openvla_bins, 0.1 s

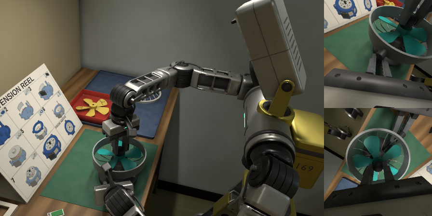R -140 135 980, -12 82 56, -76 28 -58, 26. L -172 248 949, -32 1 95, 94 -8 32, 12. Base. Camera 1670, 12 -82 -56

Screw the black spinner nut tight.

128 128 128 123 162 151 1 128 128 128 128 128 128 0 128 128 128
